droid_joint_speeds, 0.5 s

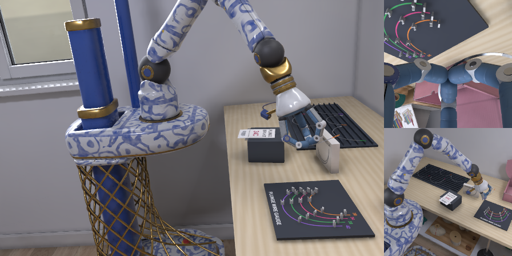R joints 17 35 -28 105 39 20 -89, 502 -368 124, 34 -32 -88, 91 34 22, 2, tips 0 -9 133, 7 5 132, -7 5 132. Torso joints 526. Base. Camera 308 -1174 480, -11 94 -33, 99 8 -10

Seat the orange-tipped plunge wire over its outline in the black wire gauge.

[0.32, 0.68, -0.14, -1.08, -0.29, 1.07, 0.10, 1.00, 0.000, 0.000, 0.000, 0.000, 0.000, 0.000, 0.000, 0.000, 0.000, 0.000, 0.000, 0.000, 0.000]
